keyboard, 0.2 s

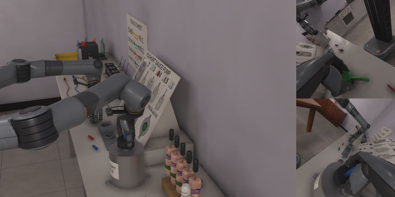R -94 622 1220, 1 100 0, -31 1 95, 49, tips 15 15 123, 27 81 125, 6 80 124, -15 74 121. L -278 759 1716, 0 100 0, -15 0 99, 26, tips 17 -24 123, 25 -67 125, 6 -66 125, -14 -59 121. Camera 1600, -1 36 93, 100 3 0

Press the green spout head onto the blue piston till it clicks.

R> e20 x15 L> x15
